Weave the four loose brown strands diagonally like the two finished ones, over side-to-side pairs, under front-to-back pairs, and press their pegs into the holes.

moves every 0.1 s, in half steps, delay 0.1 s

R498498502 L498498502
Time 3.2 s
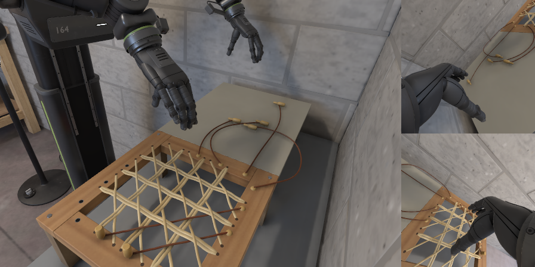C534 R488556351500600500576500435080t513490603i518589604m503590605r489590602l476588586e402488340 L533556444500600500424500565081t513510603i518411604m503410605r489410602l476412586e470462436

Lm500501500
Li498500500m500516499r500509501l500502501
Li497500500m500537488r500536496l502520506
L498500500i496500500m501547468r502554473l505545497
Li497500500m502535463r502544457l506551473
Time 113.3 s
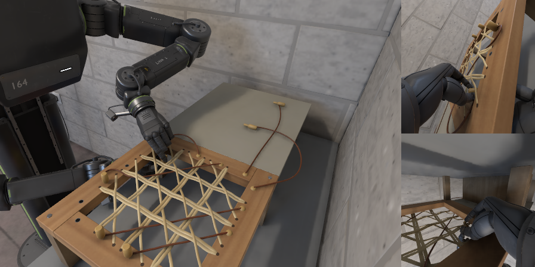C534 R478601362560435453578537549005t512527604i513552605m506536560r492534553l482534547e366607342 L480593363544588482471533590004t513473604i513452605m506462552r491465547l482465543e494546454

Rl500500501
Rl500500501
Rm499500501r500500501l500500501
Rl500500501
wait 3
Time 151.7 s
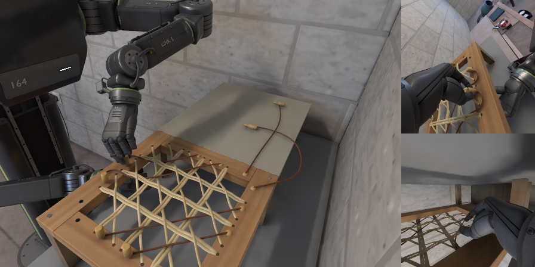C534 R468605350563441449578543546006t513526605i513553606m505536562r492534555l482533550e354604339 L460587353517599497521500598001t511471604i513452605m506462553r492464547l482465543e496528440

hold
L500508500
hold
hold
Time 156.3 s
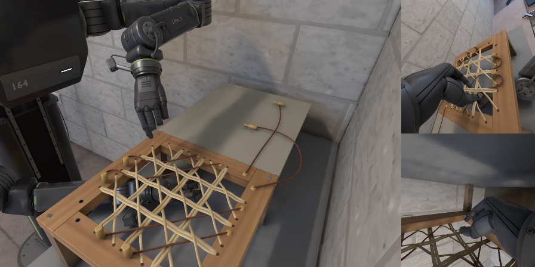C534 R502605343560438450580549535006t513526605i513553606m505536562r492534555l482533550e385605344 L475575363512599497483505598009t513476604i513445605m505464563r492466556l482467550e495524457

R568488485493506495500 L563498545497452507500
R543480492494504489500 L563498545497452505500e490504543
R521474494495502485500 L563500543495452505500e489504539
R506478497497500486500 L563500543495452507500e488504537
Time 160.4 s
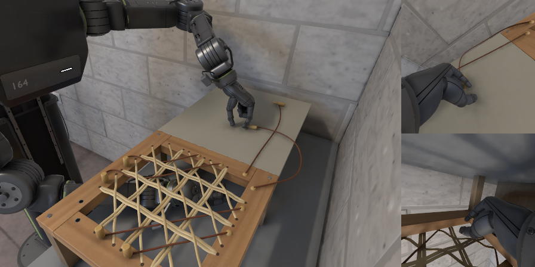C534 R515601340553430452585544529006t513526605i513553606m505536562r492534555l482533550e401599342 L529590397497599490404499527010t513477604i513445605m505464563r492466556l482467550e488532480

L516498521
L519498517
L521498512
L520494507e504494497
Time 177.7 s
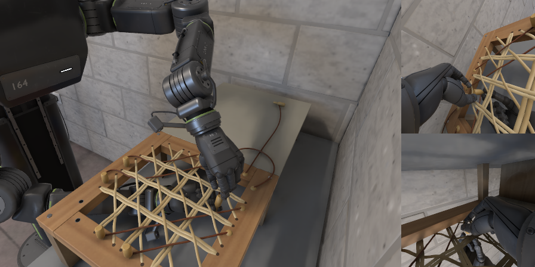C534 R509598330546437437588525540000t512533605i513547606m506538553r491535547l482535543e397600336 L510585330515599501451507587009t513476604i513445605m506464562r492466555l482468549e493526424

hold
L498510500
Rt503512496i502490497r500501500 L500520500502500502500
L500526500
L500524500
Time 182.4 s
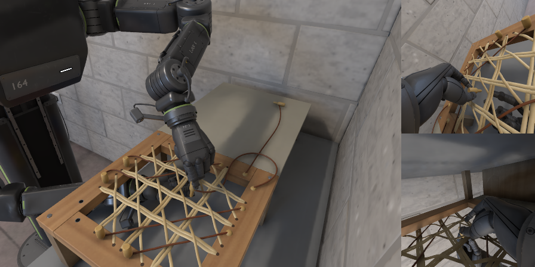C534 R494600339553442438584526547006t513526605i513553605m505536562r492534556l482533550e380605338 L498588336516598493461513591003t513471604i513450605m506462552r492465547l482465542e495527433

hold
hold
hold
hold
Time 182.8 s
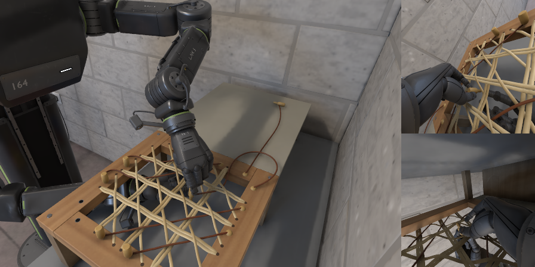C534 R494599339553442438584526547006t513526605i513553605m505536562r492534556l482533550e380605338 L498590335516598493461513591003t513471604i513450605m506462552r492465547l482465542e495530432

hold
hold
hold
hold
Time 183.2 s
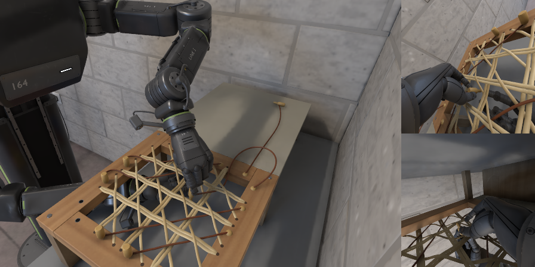C534 R494600339553442438584526547006t513526605i513553605m505536562r492534556l482533550e380605338 L498590335516598493461513591003t513471604i513450605m506462552r492465547l482465542e495530432

R503496493501500496500
R508492486501500492500
R511490480501500492500
R509490480501500494500
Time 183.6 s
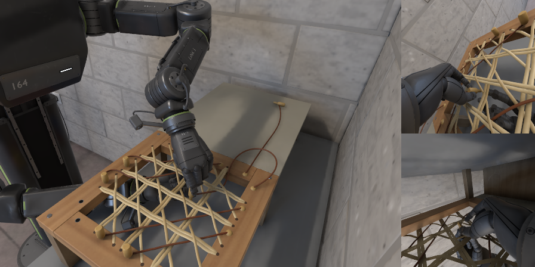C534 R495599338551441438585524547006t513526605i513553605m505536562r492534556l482533550e381605337 L498590335516598493461513591003t513471604i513450605m506462552r492465547l482465542e495530432

R506492487499500496500
hold
hold
hold
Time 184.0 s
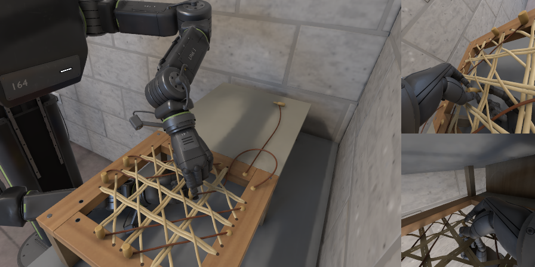C534 R496598336550440438585522547006t513526605i513553605m505536562r492534556l482533550e382604335 L498590335516598493461513591003t513471604i513450605m506462552r492465547l482465542e495530432

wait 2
R500498498
R502498498t499505500i500497500
Rt500507500i501495500
Ri501494500
R500500500t500507499i501494500
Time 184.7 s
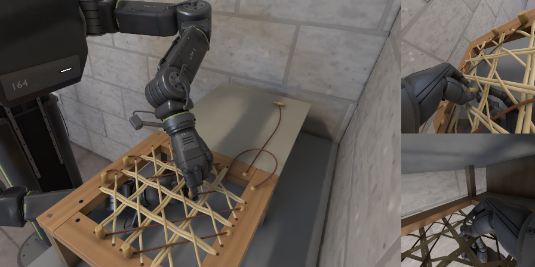C534 R496598335550440438585522547000t513530605i513550606m505536562r492534556l482533550e383604335 L498590335516598493461513591003t513471604i513450605m506462552r492465547l482465542e495530432

Rt500503500i501494500
Rt500505498i500495498
R498498500t501510496i501491496m500500498r500500498l500500498
Rt501512496m501500497
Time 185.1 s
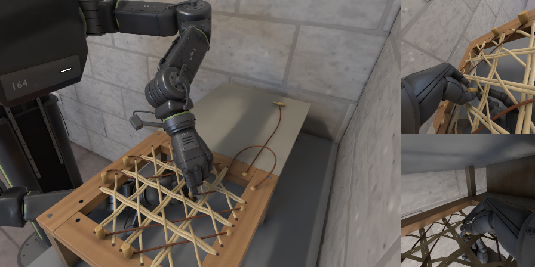C534 R497598335550440438585522547000t512532605i513547606m505536562r492534556l482533550e383604335 L498590335516598493461513591003t513471604i513450605m506462552r492465547l482465542e495530432

Rt502512496i502490496r500500497l501500498
Rm500500497l501501498
Rm500500497r500500498
Rr500500498l500500498
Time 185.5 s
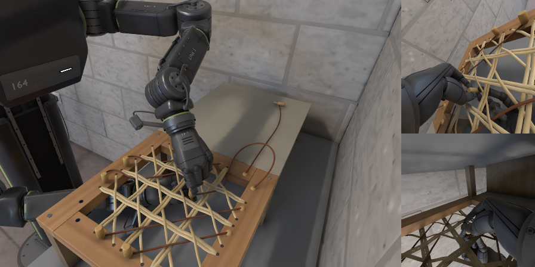C534 R497598335550440438585522547000t513533605i514547606m505536558r492534553l483533547e383604335 L498590335516598493461513591002t513471604i513450605m506462552r492465547l482465542e495530432

Rm500500497r500500498l500500498
hold
Rm500500497r500500498l500500498
hold
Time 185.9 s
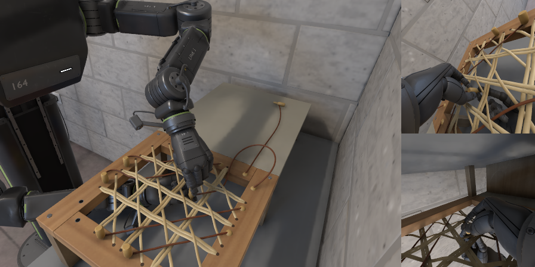C534 R497598335550440438585522547000t513533605i514547606m505536555r492533550l482534545e383604335 L498590335516598493461513591002t513471604i513450605m506462552r492465547l482465542e495530432

hold
Rm500501499r500501498l500501499 Lt500493498i501508498r499499500
Lt500497499i500503499r500499500
Lt500501500i500499500r500501500
Lr500501500
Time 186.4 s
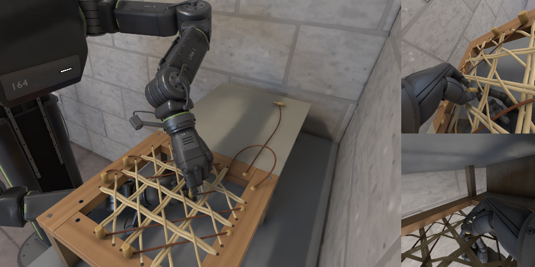C534 R497598335550440438585522547000t513533605i514547606m505537553r492534548l482534543e383604335 L498590335516598493461513591003t513472604i513449606m506462552r492464547l482465542e495530432

Lt500502500i500499500
hold
Rr500501499l500501500 Li500499500
R498506500501500506500 L498486502t500502500i500497500m500500502r500500501l500500501
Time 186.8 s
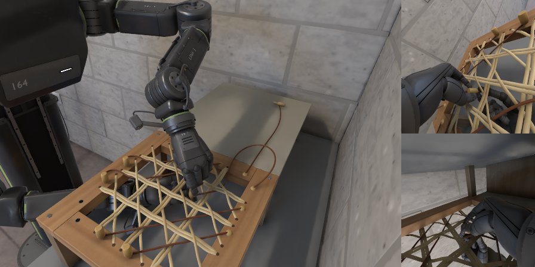C534 R497598335550440438585522547000t513533605i514547606m505537553r492534548l482534543e383604335 L498590335516598493461513591006t513474604i513448606m506462552r492465547l482465542e495530432

R498514500504500511500 L496470503t500502500m500502503r500501503l500501503
R495518497503500516500 L485466486498494498500t500502500m500500504r500501506l500502505
R490516492503502514500 L471474465497488496500m500502505l500501503
R482510479499506508500 L457486445497484494500m499500506
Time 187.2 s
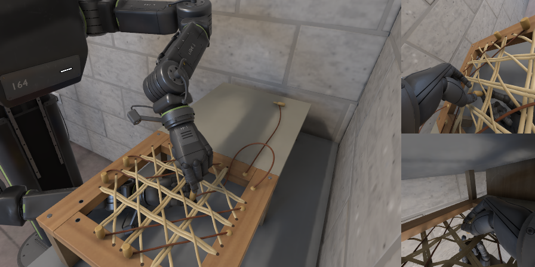C534 R497600335554444437584526548000t513533605i514547606m505537553r492535547l482535543e382604336 L497586334516598493460513591009t513476604i513445606m506463556r492466551l482467546e495528432

R474506460499510504500 L454494435499482492500r500500502l501500501
R466502449496514501500 L462496450499486494500r500500502e480504435
R463500444494514501500e473500487 L476498470m500500502l500500501e486498458
R470494457493512497500 Lm500500502r500500502l500500501
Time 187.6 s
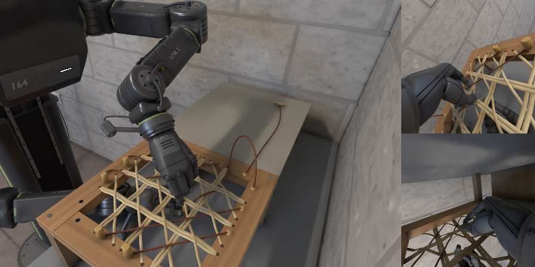C534 R492602328552445435586529543000t513533605i514547606m505537553r492535547l482535543e378605336 L490585325520598494453515587009t513476604i513445606m505464561r492466554l482467547e492529420

R481488475495508493500 Ll500500501
R492480487496504487500 Ll500500501
R499478496495502485500 Ll500500501
R500482500496500487500 L498498502l500500501
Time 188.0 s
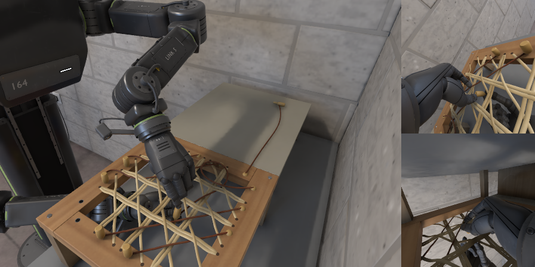C534 R489600324546441434588527538000t513533605i514547606m505537553r492535547l482535543e375605333 L490585324521598494452516586009t513476604i513445606m505464563r492466556l482467549e491529418

hold
hold
R498496500 Ll501500501
hold
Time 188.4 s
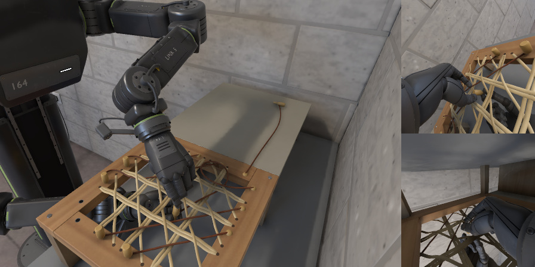C534 R489598324544438435590523538000t513533605i514547606m505537553r492535547l482535543e377604332 L490585324521598494452516586009t513476604i513445606m505464563r492466556l482467550e491528418

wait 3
R498498502 L500498502
Rt503510497r499501500
hold
hold
L502510500
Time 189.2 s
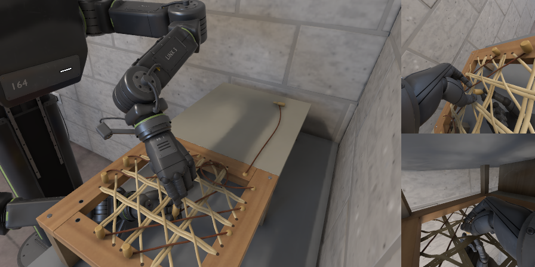C534 R489598324544438435590523538000t514533605i514547605m505537553r491536547l482535543e377604332 L490585324521598494452516586009t513476604i513445606m505464563r492466556l482467550e491528419

L502520500502498500500
L502526498
L500526498
hold
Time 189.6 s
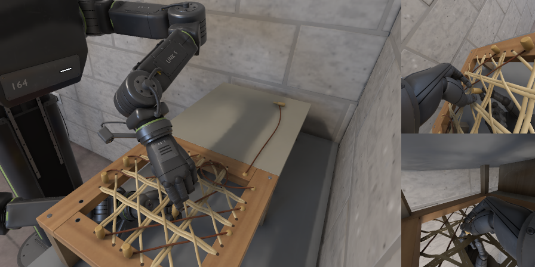C534 R489598324544438435590523538000t514533605i514547605m505537553r491536547l482535543e377604332 L490588324521598495451515586009t513476604i513445606m505464563r492466556l482467550e491530418

hold
Rt500511497
Lt500498500i500504500
L500500502t500496500i500506500
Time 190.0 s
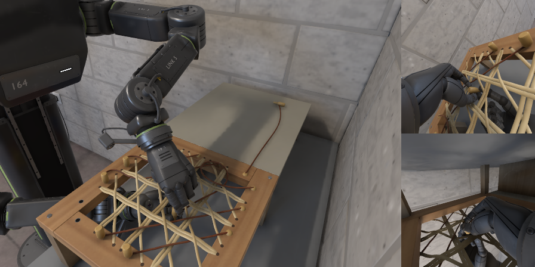C534 R489598324544438435590523538000t514533605i514547605m505537553r491536547l482535543e377604332 L490590324521598495451515586009t513476604i513445606m505464563r492466556l482467550e491531417

Lt500496500i500506500
Lt500496500i501507500
Lt500499500i501503499
R498498502 Lt500495498i501507497m500500499r500500499l500500499
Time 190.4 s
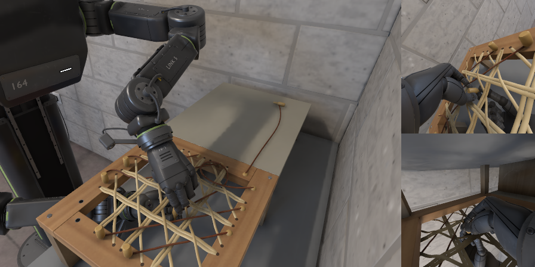C534 R489598324544438435590523538000t513533605i514547605m505537553r491536547l482535543e377604332 L491590324521598495451515586004t513473605i513450606m505464563r492466556l482467550e491531417

Lt501491497i502510496m500500497r500500497l500500498
Li501509497
Lt501491497m500500497l500500498
Li501509497m500500497r500500498l500500498
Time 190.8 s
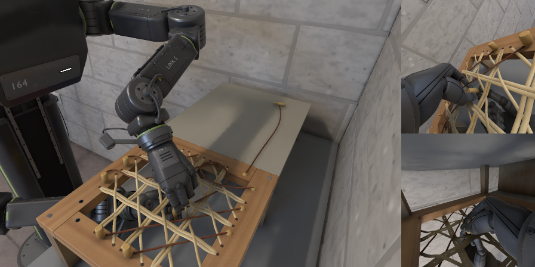C534 R489598324544438435590523538000t513533605i514547605m505537553r491536547l482535543e377604332 L491590324521598495451515586003t513473604i514451605m505464560r492466554l482467548e491532417

Lr500500498
Lm500500497r500500498l501500498
hold
Lt501492498m500500497r500500498l500500498
hold
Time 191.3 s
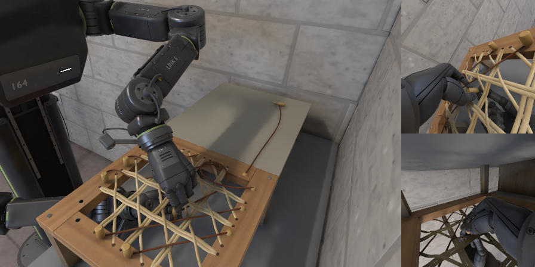C534 R489598324544438435590523538000t513533605i514547605m505537553r491536547l482535543e377604332 L491590324521598495451515586002t513472604i513451606m505464556r492467551l483467546e491532417

Rt501506498i501495498
Rt500499500i500499500 Lm500499498r500499498l500499499
Ri500501500
Rt500499500i500502500
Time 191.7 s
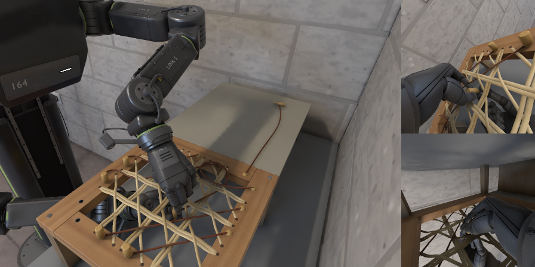C534 R489598324544438435590523538000t513531606i514548606m505537553r491536547l482535543e377604332 L491590324521598495451515586003t513473604i513451606m505463554r492466549l482466544e491532417

Rt500498500i500502500
Rt500497500i499503500
Rt500494499i499504500m500500503r500500501l500499502 Lr499499499l500499499
Rt500496499i499502500r500498505l500499503
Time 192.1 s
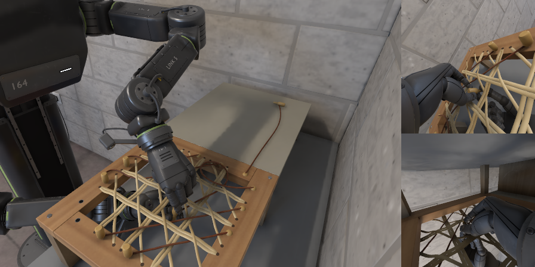C534 R489598324544438435590523538002t513529606i514551606m505537553r491536547l482535543e377604332 L491590324521598495451515586003t513473604i513451606m505462553r492466548l482466544e491532417

Rt500498499m500498504r500499504l501498504
Rm500499505l500499502
R493502505t500499500i500501500m500500504r500500502l501498503 L498486502
R480506512499498504500m500501504 L501464506
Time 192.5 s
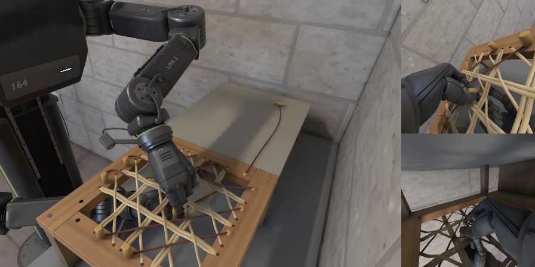C534 R489598324544438435590523538005t513526604i513552606m506536559r491535551l482533547e377604332 L491590324521598495451515586003t513473604i513451606m505462553r491465547l482465543e491532417

R456508526499494506500m500500502r500500502 L500446510500502500500
R424508542497488507500m500500502r500500502l500500501 L494440513500504500500
R414506550495486507500 L479452518497508496500e506470519
R425504544495488505500 L460470526495514495500e506478521
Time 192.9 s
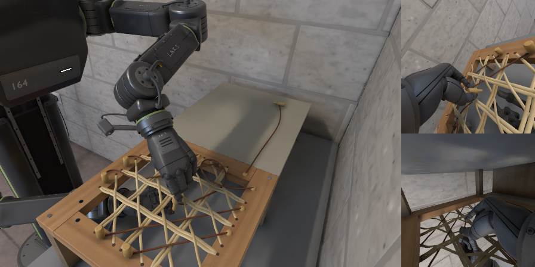C534 R482599328548439437587527541007t513525605i513554606m506536561r491534554l482532549e370605332 L490582325521598494452515587003t513473604i513451606m505462553r491465547l482465543e491528419

R449502530496492503500r500500501l500501501 L445488531494518491500
L437496534494522491500
L442512529495520493500
R496498503 L456534516497514494500
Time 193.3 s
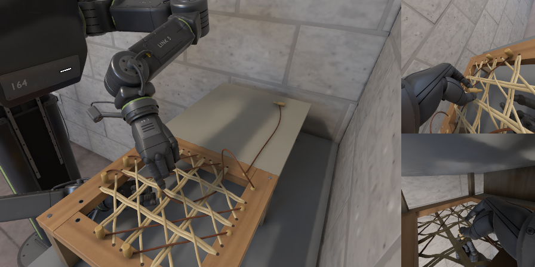C534 R474600333552439441585529545007t513525605i513554606m506536562r491534555l482533550e360604331 L482580330525596489462520590003t513473604i513451606m505462553r491465547l482465543e492525423

L472552503
L482558493
L490548490
Le496516487
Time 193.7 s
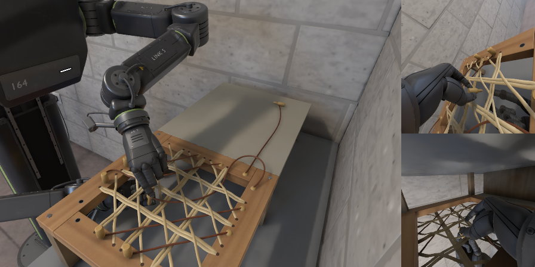C534 R474600333552439441585529545007t513525605i513554606m506536562r491534555l482533550e360604330 L478588330526596487467521592003t513473604i513451606m505462553r491465547l482465543e493530423

hold
hold
hold
hold
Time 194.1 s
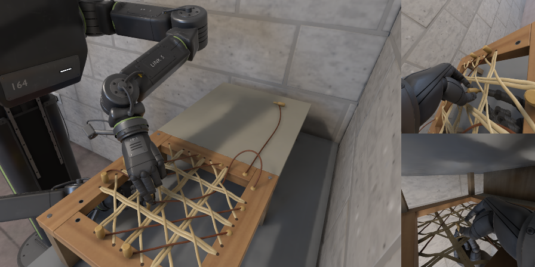C534 R474600333552438441585529545007t513525605i513554606m506536562r491534555l482533550e360604330 L477590329526596487467521592003t513473604i513451606m505462553r491465547l482465543e492532422

hold
hold
hold
R503496493498500498500
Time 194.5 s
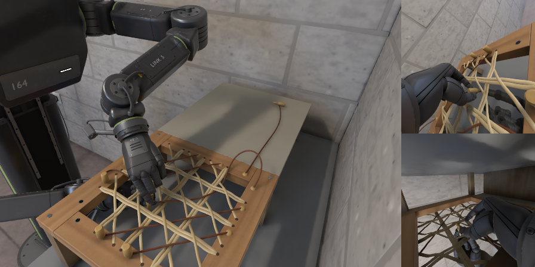C534 R474600333552438441585529545007t513525605i513554606m506536562r491534555l482533550e360604330 L477590329526596487467521592003t513473604i513451606m505462553r491465547l482465543e492532422

R508492486
R511490482
R511488482497500496500
hold
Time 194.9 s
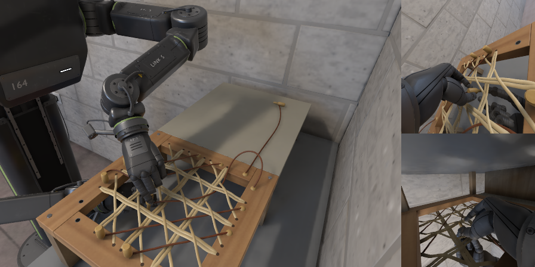C534 R475599331552438441585529544007t513525605i513554606m506536562r491534555l482533550e361604329 L477590329526596487467521592003t513473604i513451606m505462553r491465547l482465543e492532422

R503494495500500498500
R500498500
hold
hold
R500500498
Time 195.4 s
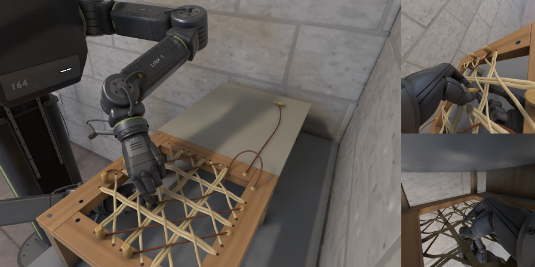C534 R476598330551437442585528544007t513525605i513554606m506536562r491534555l482533550e362603328 L477590329526596487467521592003t513473604i513451606m505462553r491465547l482465543e492532422

R501500496t500503500i500496500
Rt500505500i501494500
Rt500505500i501493500
R500498500t500505500i501493500
Rt500505500i501494499
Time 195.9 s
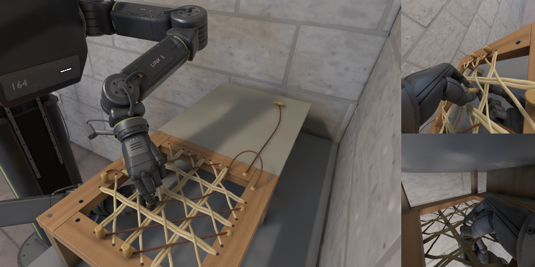C534 R476598329551437442585528544001t513529605i514549606m506536562r491534555l482533550e362603328 L477590329526596487467521592003t513473604i513451606m505462553r491465547l482465543e492532422

Rt500501500i500496499
Rt501506498i501493497m500500499l501500499
Rt501510496i501490496m500500497r500500498l501500498
hold
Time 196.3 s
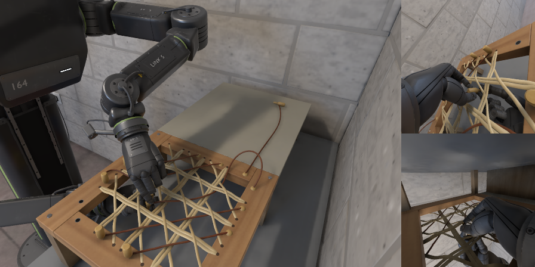C534 R476598329551437442585528544000t513530605i514546606m506536562r491534555l482533550e363603328 L477590329526596487467521592003t513473604i513451606m505462553r491465547l482465543e492532422

Rt501510497i502490497m500500497r500500498l501500498
Rt501510497m500500497r500500498l501500498
Rr500500498
hold
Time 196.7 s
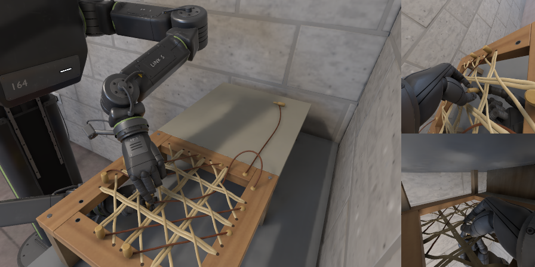C534 R476598329551437442585528544000t513531605i514546606m506537558r491534553l483533548e363603328 L477590329526596487467521592003t513473604i513451606m505462553r491465547l482465543e492532422

Rm500500497r500500498l500500498
hold
Lt501496499i501504499
Rm500501498r500501498l500500498 Lt499500500i500501500
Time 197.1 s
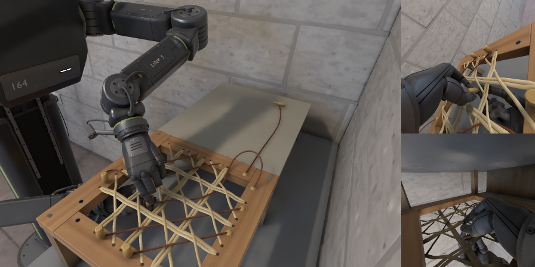C534 R476598329551437442585528544000t513531605i515545606m506537555r492534550l482533546e363603328 L477590329526596487467521592003t513473604i513451606m505462553r491465547l482465543e492532422

Lt500501500i500499500
Lt500502500i500499500
Rr500501498l500501499 Li500499500
hold
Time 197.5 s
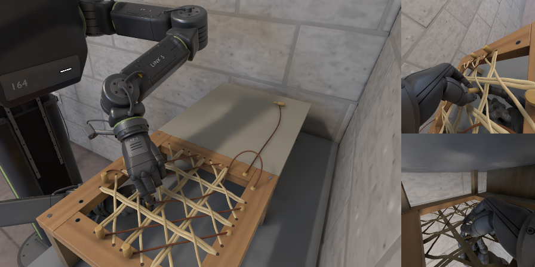C534 R476598329551437442585528544000t513531605i515545606m506538553r492535549l482533544e363603328 L477590329526596487467521592006t513474604i514450606m505462553r491465547l482465543e492532422

R498506502501500504500 L499490504t500503500i499497500
R498516502502500512500 L498474509t500501500m500500501
R496522499503502518500 L489466498501504504500i500496499m500501504r500500501l500500502
R491522496505504517500 L473472472505512507500i500497499r500501505l500502504
